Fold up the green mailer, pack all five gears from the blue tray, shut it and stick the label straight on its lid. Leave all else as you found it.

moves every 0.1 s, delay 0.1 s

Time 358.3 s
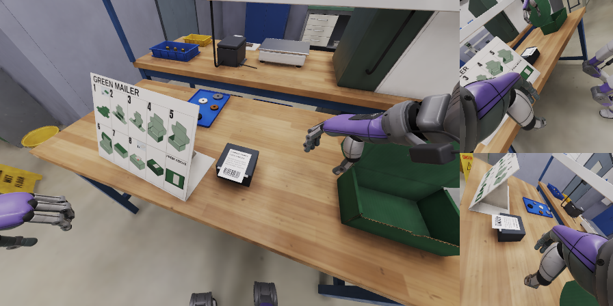C550 R556568303500600500450500587062t515508624i521585625m504586625r487586621e625534236 L408583267500600500417500444042t515482624i521425625m504425626r487424622e385496194 E500550

B514536501
B513534501
B512533500
B511530500
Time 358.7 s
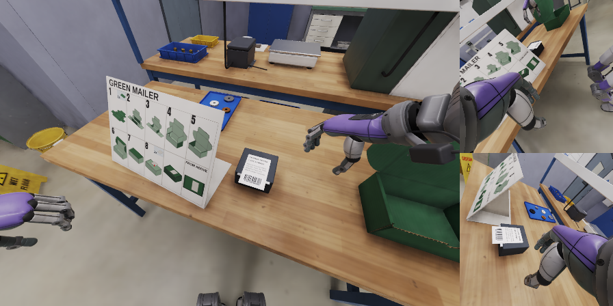C550 R556568303500600500450500587062t515508624i521585625m504586625r487586621e627534236 L408583267500600500417500444042t515482624i521425625m504425626r487424622e387496193 E500550

B511529500
B511528500
B510526500
B509524500
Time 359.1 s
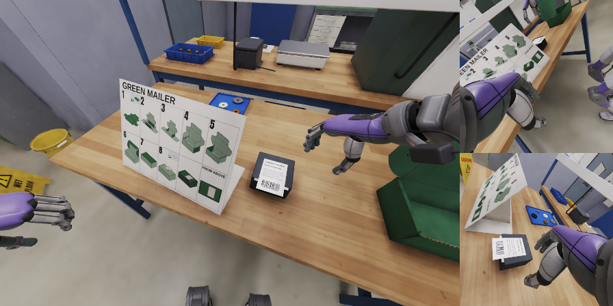C550 R556568303500600500450500587062t515508624i521585625m504586625r487586621e627534236 L408583267500600500417500444042t515482624i521425625m504425626r487424622e387496193 E500550

B508522500
B507519500
B506517500
B505515500
